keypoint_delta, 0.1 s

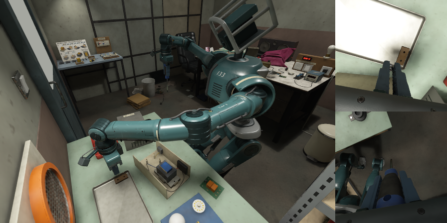R -18 365 997, 0 100 -1, -40 1 92, 32. L -225 532 380, 0 100 -1, -60 1 80, 8. Base. Camera 662, -2 56 83, 100 3 0

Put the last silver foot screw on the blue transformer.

R500500500488500529513499470 L500500500504500494496500505 B501487543
